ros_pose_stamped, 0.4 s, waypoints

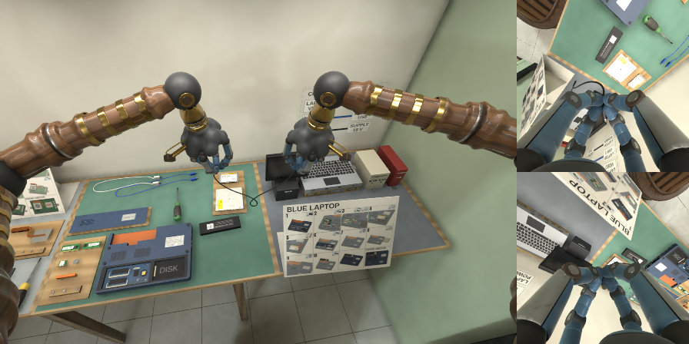R 659 -131 399, 12 12 -99, -1 99 12, 3, tips 0 -10 176, 12 -1 177, 2 12 177, -13 -2 179. L 657 139 398, 13 -12 -98, 1 99 -12, 8, tips 0 13 178, 12 0 177, 1 -15 178, -13 1 178. Base. Camera 117 1 952, 68 0 -73, 0 -100 0
right_pose: {position: {x: 0.6586, y: -0.1305, z: 0.3990}, orientation: {x: -0.001, y: 0.996, z: 0.061, w: 0.061}}
right_gripper: {position: 0.0027}
right_thumb: {thumb_x: 0.0000, thumb_y: -0.0101, thumb_z: 0.1763}
right_index: {index_x: 0.0119, index_y: -0.0012, index_z: 0.1771}
right_middle: {middle_x: 0.0025, middle_y: 0.0122, middle_z: 0.1771}
right_ring: {ring_x: -0.0132, ring_y: -0.0022, ring_z: 0.1786}
left_pose: {position: {x: 0.6573, y: 0.1385, z: 0.3985}, orientation: {x: 0.000, y: 0.996, z: -0.061, w: 0.063}}
left_gripper: {position: 0.0083}
left_thumb: {thumb_x: 0.0000, thumb_y: 0.0133, thumb_z: 0.1780}
left_index: {index_x: 0.0118, index_y: -0.0001, index_z: 0.1774}
left_middle: {middle_x: 0.0009, middle_y: -0.0147, middle_z: 0.1782}
left_ring: {ring_x: -0.0132, ring_y: 0.0014, ring_z: 0.1781}
base: {forward: 0.0000, left: 0.0000, turn_left: 0.000}

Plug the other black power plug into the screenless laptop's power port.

right_pose: {position: {x: 0.6598, y: -0.1307, z: 0.3985}, orientation: {x: -0.001, y: 0.996, z: 0.062, w: 0.061}}
right_gripper: {position: 0.0000}
right_thumb: {thumb_x: 0.0000, thumb_y: -0.0066, thumb_z: 0.1745}
right_index: {index_x: 0.0044, index_y: -0.0003, index_z: 0.1728}
right_middle: {middle_x: 0.0003, middle_y: 0.0048, middle_z: 0.1732}
right_ring: {ring_x: -0.0037, ring_y: 0.0002, ring_z: 0.1729}
left_pose: {position: {x: 0.6581, y: 0.1380, z: 0.3984}, orientation: {x: 0.000, y: 0.996, z: -0.061, w: 0.063}}
left_gripper: {position: 0.0000}
left_thumb: {thumb_x: 0.0000, thumb_y: 0.0123, thumb_z: 0.1776}
left_index: {index_x: 0.0107, index_y: 0.0000, index_z: 0.1770}
left_middle: {middle_x: 0.0000, middle_y: -0.0114, middle_z: 0.1771}
left_ring: {ring_x: -0.0102, ring_y: 0.0004, ring_z: 0.1771}
base: {forward: 0.0093, left: -0.0066, turn_left: -0.005}
